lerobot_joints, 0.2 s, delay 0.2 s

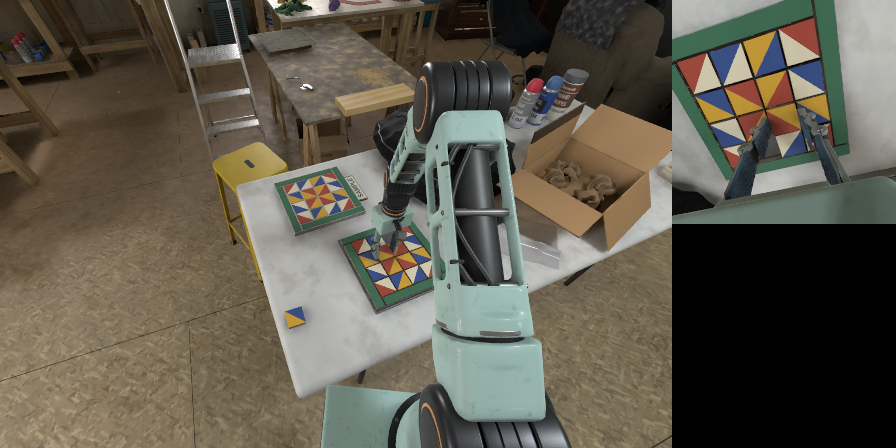R joints -5 55 -1 96 2 28 -25, 538 40 45, -1 0 -100, -47 88 0, 47. Torso joints 407. Base. Camera -3 142 799, 64 6 -77, 9 -100 0
{"j1.pos": -5.5, "j2.pos": 55.5, "j3.pos": -1.3, "j4.pos": 96.4, "j5.pos": 2.3, "j6.pos": 28.5, "j7.pos": -25.1, "grip.pos": 34, "t1.pos": 407.0, "forward.pos": 0.0, "left.pos": 0.0, "turn_left.pos": 0.0}

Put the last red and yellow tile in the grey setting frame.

{"j1.pos": -5.5, "j2.pos": 55.8, "j3.pos": -1.3, "j4.pos": 96.3, "j5.pos": 2.3, "j6.pos": 28.3, "j7.pos": -25.1, "grip.pos": 42, "t1.pos": 407.0, "forward.pos": 0.1, "left.pos": 0.0, "turn_left.pos": 0.0}
